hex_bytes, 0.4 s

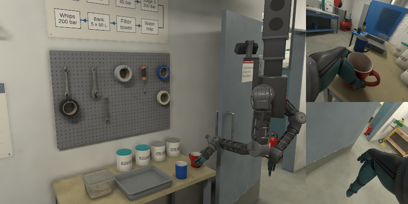R 922 849 1677, -6 100 -2, 46 4 89, 96, tips 15 -12 123, 21 106 124, 4 106 125, -13 107 122. L 305 692 1571, -74 64 19, 24 0 97, 72, tips 15 -3 124, 21 -88 126, 4 -90 125, -12 -89 122. Base. Camera 1601, 0 16 99, 100 1 0

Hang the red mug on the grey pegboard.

80080080080080080000080080080080080080080080080080080080080080080080080080070681A6787BF7F48A47F77FE8337EF7FE804800800800800
